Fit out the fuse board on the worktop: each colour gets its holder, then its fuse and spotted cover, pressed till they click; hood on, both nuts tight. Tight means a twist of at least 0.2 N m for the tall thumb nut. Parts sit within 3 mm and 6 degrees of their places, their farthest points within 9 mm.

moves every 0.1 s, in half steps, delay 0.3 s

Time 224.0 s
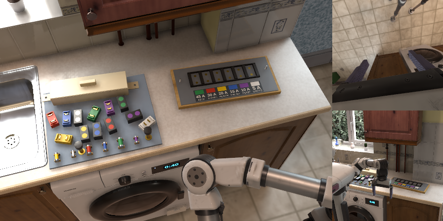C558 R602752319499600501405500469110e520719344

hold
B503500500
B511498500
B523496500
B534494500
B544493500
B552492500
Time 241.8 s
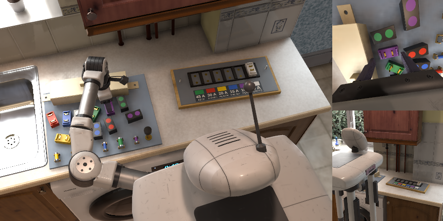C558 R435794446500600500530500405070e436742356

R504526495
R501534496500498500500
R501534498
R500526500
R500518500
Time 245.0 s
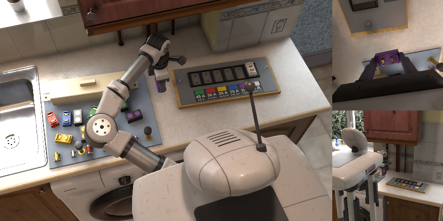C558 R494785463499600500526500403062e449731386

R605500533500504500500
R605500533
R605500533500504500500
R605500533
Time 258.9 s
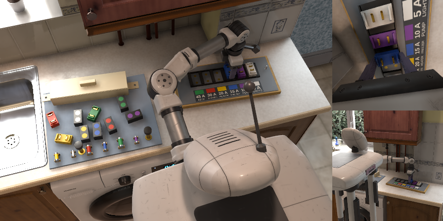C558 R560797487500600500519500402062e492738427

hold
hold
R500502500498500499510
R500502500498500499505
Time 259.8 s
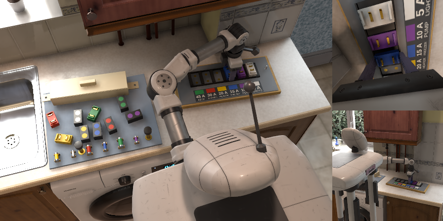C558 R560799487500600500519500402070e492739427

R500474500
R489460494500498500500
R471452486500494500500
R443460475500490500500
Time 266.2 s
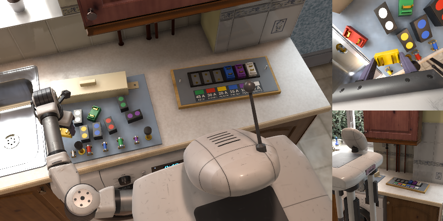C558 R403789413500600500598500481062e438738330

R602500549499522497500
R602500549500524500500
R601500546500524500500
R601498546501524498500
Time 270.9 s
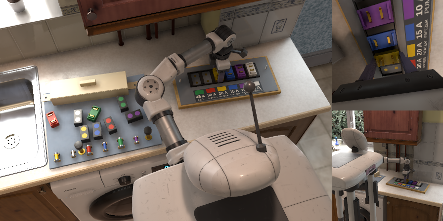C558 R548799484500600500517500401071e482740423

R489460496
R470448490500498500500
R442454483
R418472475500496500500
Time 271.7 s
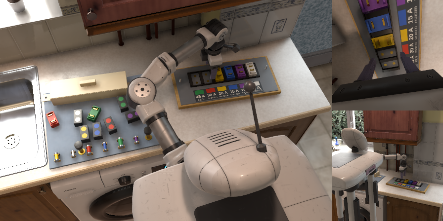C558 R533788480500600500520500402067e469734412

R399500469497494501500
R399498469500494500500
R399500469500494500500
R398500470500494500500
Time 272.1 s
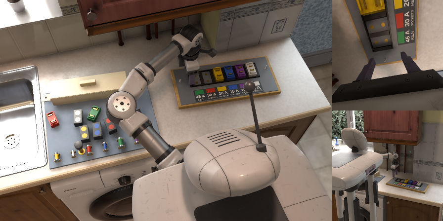C558 R511788473500600500523500403071e456735399

R398500470499494502500
R399500469499492502500
R399500469500492500500
R398500470500492500500
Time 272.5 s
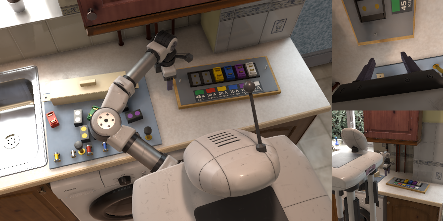C558 R489788466500600500527500404071e446736384

R398500470500494500500
R398500470500494500500
R398500470499492502500
R399502469499492502500
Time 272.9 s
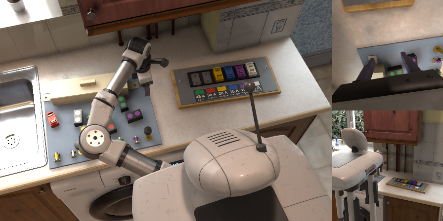C558 R467788459500600500533500406071e441738371

R399502469500494500500
R398500470500494500500
R398500470499494502500
R399500469499494502500
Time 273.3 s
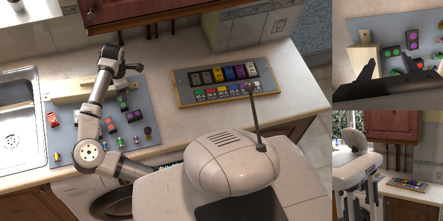C558 R444788451500600500538500407071e438739361

R399500469499494502500
R398500470500494500500
R398502470500494500500
R396502470499494502500
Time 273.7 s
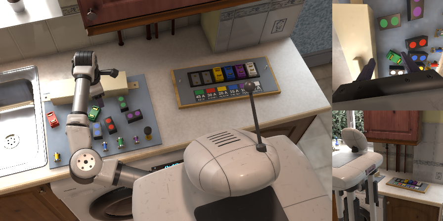C558 R422788444500600500542500409071e437741356

R399502469499496502500
R404504470499496502500
R415512476
R430520481501498503500
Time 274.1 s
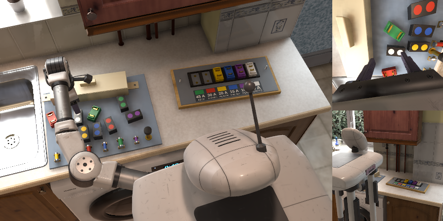C558 R403788438500600500545500411071e436742356

R452526486
R475526492
R492520499
R497510501500500500500
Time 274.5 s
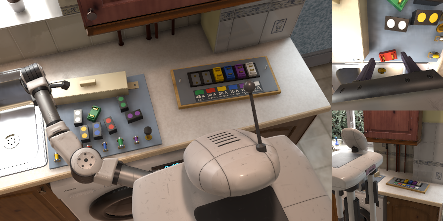C558 R383791432500600500547500412071e436745360

hold
hold
R503510499
R503524497500498500500
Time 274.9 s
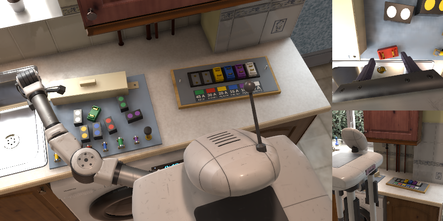C558 R381794431500600500547500412071e436747361

R501534498
R500536500
R502528501
R500516500
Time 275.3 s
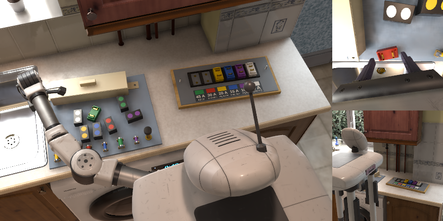C558 R381798431500600500548500412071e435749360

R500508500
hold
hold
R500500500500500500486
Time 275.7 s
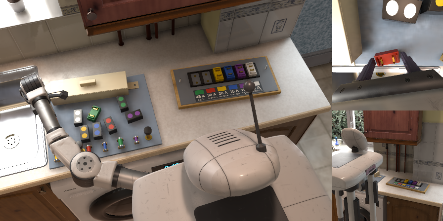C558 R381803431500600500548500412071e435751359

hold
hold
hold
hold
hold
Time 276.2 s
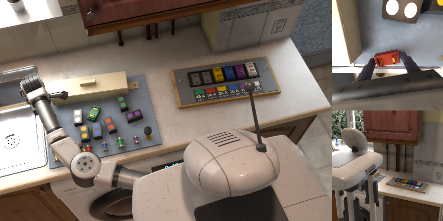C558 R381803431500600500548500412062e435751359

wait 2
R500482500
R502462501
R509438503500502500500
R523426508
R554434516500504500500
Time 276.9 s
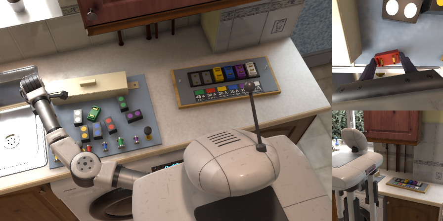C558 R381801431500600500548500412062e435749359

R582452525500504500500
R597474530500504500500
R603490532501504498500
R605498533499506497500
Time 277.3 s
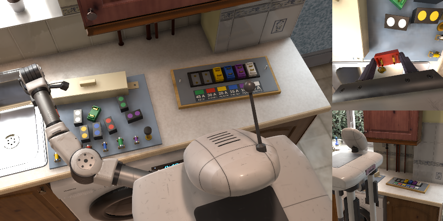C558 R390787434499600500546500411062e436742357

R607500533499506497500
R607500533501506498500
R605500533501506498500
R605500533500506500500
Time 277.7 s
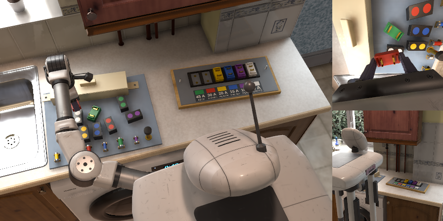C558 R412785441499600500543500410062e437739356

R604500535500508500500
R604500535501508498500
R605498533501508498500
R605498533500506500500
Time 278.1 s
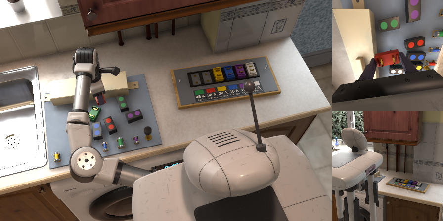C558 R432785448499600500539500408062e438738359

R603500532500506500500
R603500532499508497500
R605500533499508497500
R605500533500506500500
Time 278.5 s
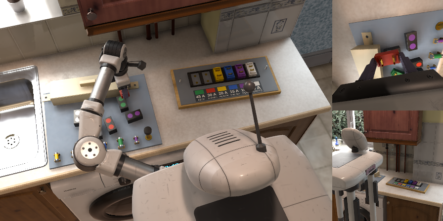C558 R455785455499600500534500406062e440736367

R602500534500506500500
R602500534500508500500
R605500533500508500500
R605500533501506498500
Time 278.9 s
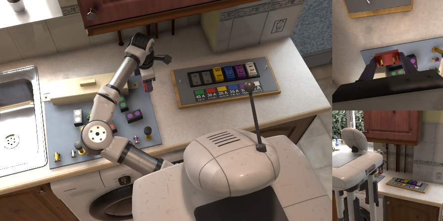C558 R478785463500600500529500404062e445735380

R603500532501506498500
R603500532
R604500535500504500500
R602504534500506500500
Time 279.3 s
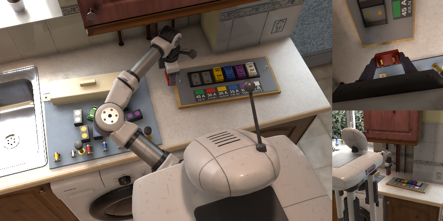C558 R500785470500600499524500403062e453734394

R596508530
R577520523502504501500
R557532519
R532534511
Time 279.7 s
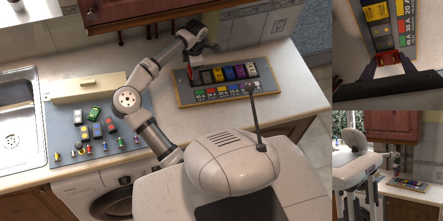C558 R526785479500600499520499402062e470733412

R513528504501500498500
R502514501
hold
R500500500
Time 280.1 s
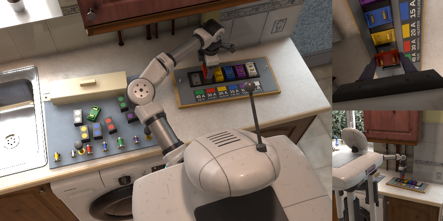C558 R536791482499600500518500402062e475736417

hold
R501502498
R501508498
R501516498
R500522500
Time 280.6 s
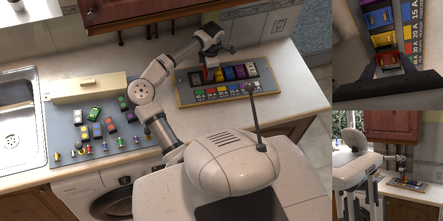C558 R536793482500600500518500402062e474737417

R500524500
R500520500
R500514500
R500508500
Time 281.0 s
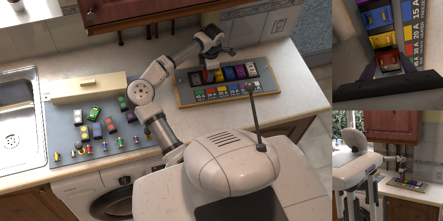C558 R536797482500600500518500402062e474739417

hold
hold
R500502500500500500510
R500500500500500500505
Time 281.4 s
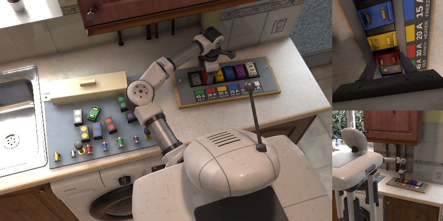C558 R536799482500600500518500402062e474740418

hold
hold
R500492500
R500478500
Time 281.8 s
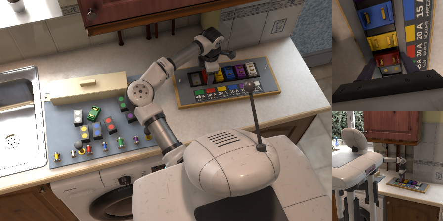C558 R536799482500600500518500402072e474740418

R492460497500502500500
R477442492500504500500
R453448482500506500500
R425472471500508500500
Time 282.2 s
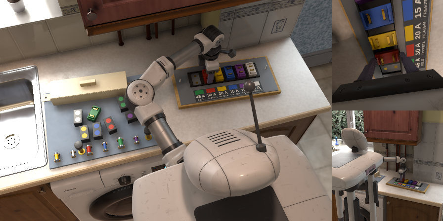C558 R536796482500600500518500402067e474739417

R406492465500510500504
R403498463500510500500
R403500463500512500500
R402500465500514500500
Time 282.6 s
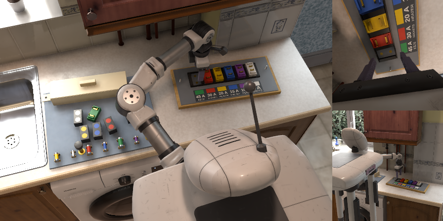C558 R524788477500600501513501401067e467735411

R402502465499514502500
R403500463497514501500
R403500463498514499500
R403500463500514500500
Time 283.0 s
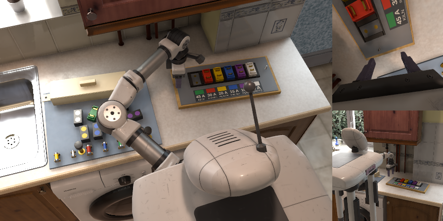C558 R500788468500600501502501400071e451736393

R403500463500514500500
R403500463499514502500
R402500465499516502500
R402500465500516500500
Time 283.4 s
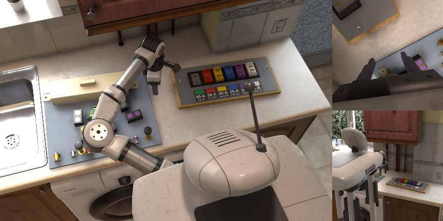C558 R479788460500600500491500400071e443739378

R403500463500514500500
R403500463499512502500
R402500465501512503500
R403502463502512501500
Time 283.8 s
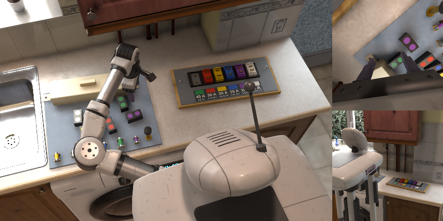C558 R460788453500600500481500402071e439741368

R403500463500512500500
R406500467499510502500
R421508472499508502500
R440522478
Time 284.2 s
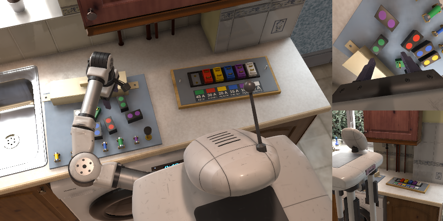C558 R438788444500600501472501404071e436743356

R461530485500502500500
R481528494500502500500
R494520498
hold
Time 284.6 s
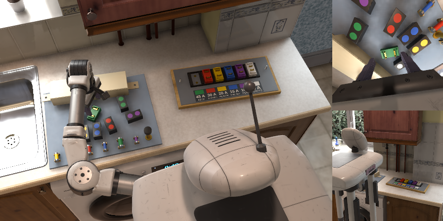C558 R422791438500600500467500406071e435747350

R500502500
hold
hold
R500512500
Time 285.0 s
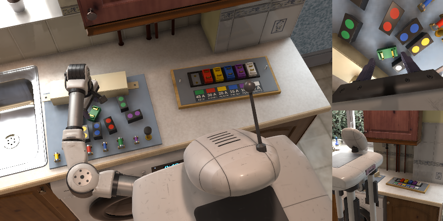C558 R421794438500600500467500406071e435748349

R500526500
R500536500
R502536501
R502528501
R500518500
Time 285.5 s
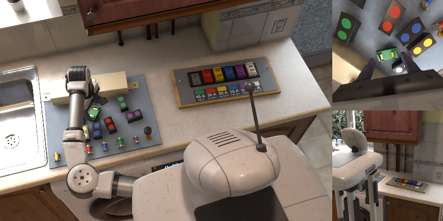C558 R421798438500600500467500406071e434749349

R500510500
hold
R500500500
R500498500500500500486
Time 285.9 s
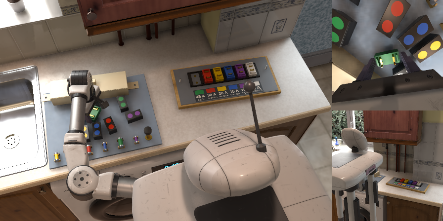C558 R421803438500600500467500406071e434753349

hold
R500500500
hold
hold
hold
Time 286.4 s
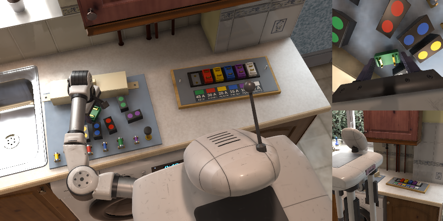C558 R421803438500600500467500406071e434752349

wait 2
R500484500
R500466500
R508442503500498500500
R518426508500496500500
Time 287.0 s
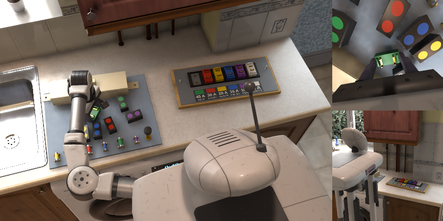C558 R421802438500600500467500406062e434752349

R548432520500492500500
R575450529500490500500
R591474537498488499500
R599490539498488499500
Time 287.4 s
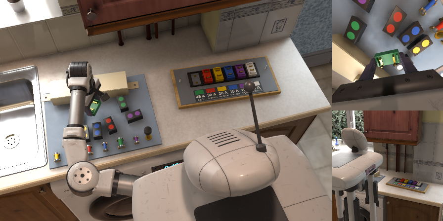C558 R427788440500600500470500405062e435745351

R601498540500486500500
R599500539501486498500
R599500539501484498500
R599500539500484500500
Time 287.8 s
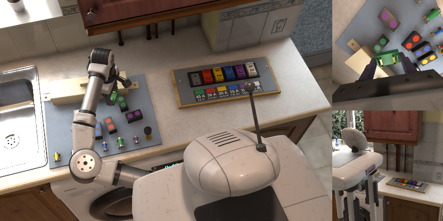C558 R447785448499600500479499402062e437741360

R601500538500484500500
R601500538501484498500
R599500539501484498500
R597500538500484500500
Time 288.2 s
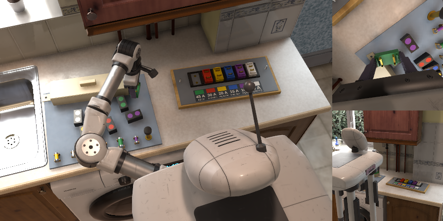C558 R466785456499600500490500401062e440739369

R599500539500484500500
R599500539500486500500
R599500539500486500500
R599500539501486498500
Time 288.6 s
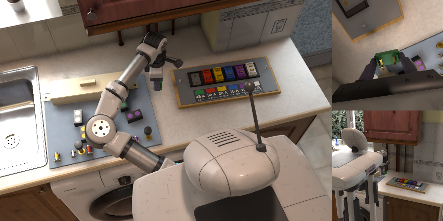C558 R488785465499600500502500400062e446736384

R595502538501488498500
R589510536500490500500
R572522530500494500500
R554530522500496500500
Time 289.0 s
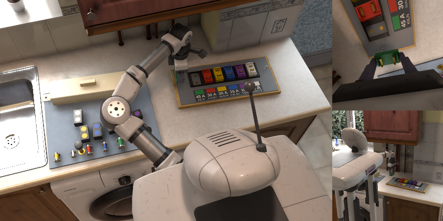C558 R512785475500600500514500401062e459734402

R530532512
R513526504
R504514499
R500504500
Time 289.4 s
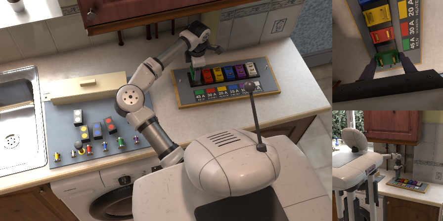C558 R524791480499600499517499402062e467736411

hold
hold
R498508499500498500500
R499516497
R500524500
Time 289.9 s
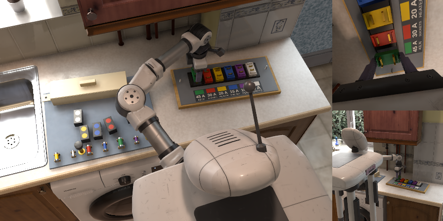C558 R525793480499600500517500401062e467737411

R500524500
R500520500
R500514500
R500508500
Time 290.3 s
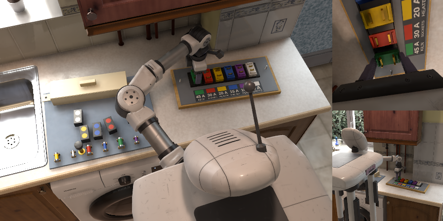C558 R524797480499600500518500402062e467739412

hold
hold
R500502500500500500510
R500502500500500500505
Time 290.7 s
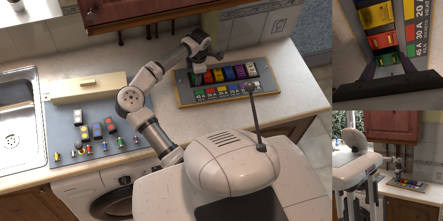C558 R524799480499600500518500402062e466740412

hold
hold
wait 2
R500490500
R500474500
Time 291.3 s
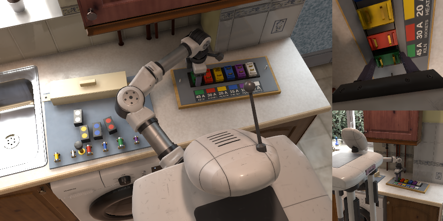C558 R524799480499600500518500402067e466740412

R495452496500494500500
R486430491500482500500
R465428478500468500500
R440442457500456500500
